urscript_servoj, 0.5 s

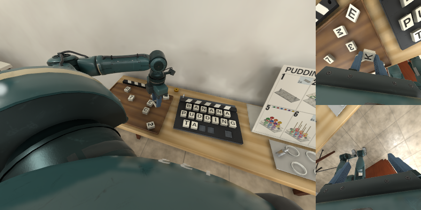R joints 89 78 -66 132 -74 106 -124, 307 -300 246, 0 1 -100, 0 -100 -1, 110. L joints 44 73 -51 116 77 -92 20, 376 353 81, -2 2 -100, -31 -95 -1, 33. Torso joints 431. Base. Head 45 47. Camera 86 56 508, 48 48 -74, 70 -71 0
servoj([1.5526, 1.3634, -1.1591, 2.3072, -1.2989, 1.8565, -2.1582]) # right
rq_move(0) # right
servoj([0.7718, 1.2747, -0.8823, 2.0253, 1.3395, -1.6107, 0.3566]) # left
rq_move(178) # left
set_torso([0.431])
set_base([0.000, 0.000, 0.0000])
set_head([0.7822, 0.8257])

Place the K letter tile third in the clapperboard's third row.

servoj([1.5517, 1.3646, -1.1594, 2.3071, -1.2995, 1.8550, -2.1593]) # right
servoj([0.9379, 0.8264, -1.0033, 1.9405, 1.1981, -1.7999, 0.1927]) # left
rq_move(190) # left
set_base([0.000, 0.000, 0.0001])
